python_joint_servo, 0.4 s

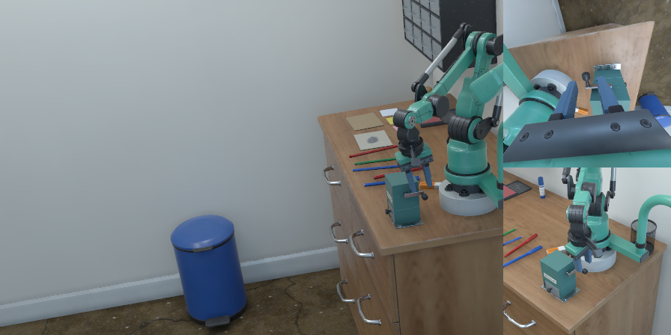R joints -33 -20 117 0 102 121, 144 93 904, -17 -11 -98, 98 1 -18, 28. Camera 543 1627 1688, -1 -92 -40, -99 8 -15
arm.servo_j([-0.570, -0.357, 2.048, 0.004, 1.776, 2.120])
arm.gripper.move(0.028)

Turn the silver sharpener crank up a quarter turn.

arm.servo_j([-0.568, -0.294, 2.223, 0.004, 1.776, 2.123])
